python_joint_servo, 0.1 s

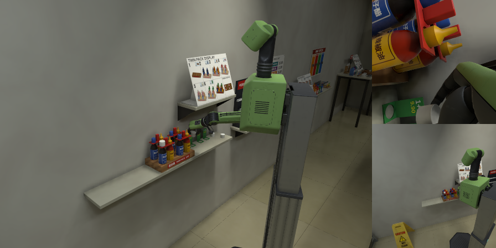R joints -17 48 108 -45 13, 454 -455 126, 23 -56 -80, 97 19 14, 17, tips 15 23 124, 15 67 125, 7 44 63, -10 42 56. Torso joints 822. Base. Camera 81 1209 844, 23 -91 -36, -97 -25 2
arm.servo_j([-0.299, 0.838, 1.886, -0.780, 0.233])
arm.gripper.move(0.017)
arm.move_thumb(0.015, 0.023, 0.124)
arm.move_index(0.015, 0.067, 0.125)
arm.move_middle(0.007, 0.044, 0.063)
arm.move_ring(-0.010, 0.042, 0.056)
torso.move(0.822)
base.move(0.000, 0.000, 0.000)

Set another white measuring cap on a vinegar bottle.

arm.servo_j([-0.200, 0.737, 2.012, -0.989, 0.026])
arm.gripper.move(0.002)
arm.move_thumb(0.016, 0.037, 0.121)
arm.move_index(0.016, 0.055, 0.122)
arm.move_ring(-0.010, 0.042, 0.057)
